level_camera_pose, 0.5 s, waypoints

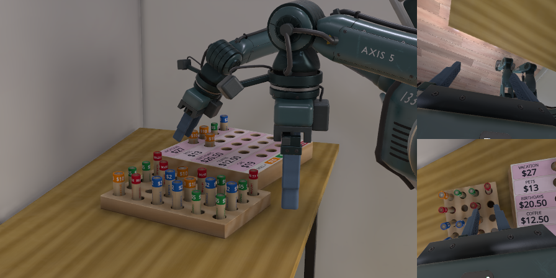R -55 436 1527, -43 87 22, 45 0 89, 33. L 111 318 873, 0 100 0, 13 0 99, 110. Base. Camera 583, 0 28 96, 100 0 0
R486609632457587522545500589033 L528580468500600500513500599110 B500500500

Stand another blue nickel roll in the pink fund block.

R480615609455587518538500593033 L528579468500600500513500599110
